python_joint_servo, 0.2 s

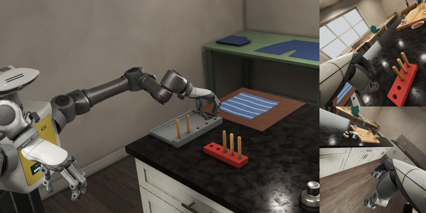R joints 73 91 -29 119 93 -94 49, 543 -383 1247, 0 0 -100, 100 0 0, 71, tips 11 7 134, 25 95 136, 6 95 135, -11 96 131. L joints 71 74 -59 108 48 -86 81, 723 401 1089, 18 10 -98, -84 -50 -20, 25, tips 15 -30 134, 25 -71 135, 7 -71 135, -11 -72 131. Torso joints 657. Base. Camera 1102 -1010 1791, -36 84 -40, 93 35 -11
right.servo_j([1.276, 1.589, -0.502, 2.083, 1.616, -1.644, 0.858])
right.gripper.move(0.071)
right.move_thumb(0.011, 0.007, 0.134)
right.move_index(0.025, 0.095, 0.136)
right.move_middle(0.006, 0.095, 0.135)
right.move_ring(-0.011, 0.096, 0.131)
left.servo_j([1.245, 1.290, -1.033, 1.892, 0.839, -1.493, 1.417])
left.gripper.move(0.025)
left.move_thumb(0.015, -0.030, 0.134)
left.move_index(0.025, -0.071, 0.135)
left.move_middle(0.007, -0.071, 0.135)
left.move_ring(-0.011, -0.072, 0.131)
torso.move(0.657)
base.move(0.000, 0.000, 0.000)

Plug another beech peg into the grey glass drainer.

right.servo_j([1.277, 1.589, -0.501, 2.081, 1.618, -1.644, 0.858])
right.move_thumb(0.012, 0.007, 0.134)
right.move_ring(-0.011, 0.095, 0.131)
left.servo_j([1.324, 1.112, -1.087, 1.711, 0.795, -1.618, 1.500])
left.move_thumb(0.015, -0.030, 0.135)
left.move_ring(-0.011, -0.073, 0.131)
torso.move(0.656)
